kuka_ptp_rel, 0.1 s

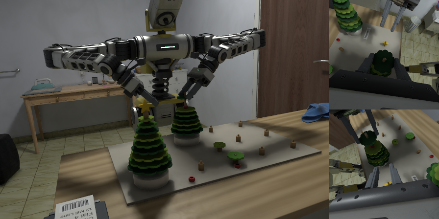R joints 81 76 -91 117 -64 47 -48, 404 -187 196, 18 69 -70, 97 -25 0, 29. L joints 92 31 -101 107 -73 37 -25, 400 -57 204, -1 -71 -71, -100 1 0, 56. Torso joints 421. Base. Camera 1219 -460 377, -91 34 -24, 37 93 -6

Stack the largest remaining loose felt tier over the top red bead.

R: PTP_REL {A1 -0.05, A2 -0.04, A3 -0.01, A4 -0.13, A5 0.09, A6 0.01, A7 -0.13}
L: PTP_REL {A1 -1.14, A2 -0.39, A3 -0.56, A4 -0.71, A5 -0.82, A6 -0.45, A7 -1.01}
L: GRIP(54.2)
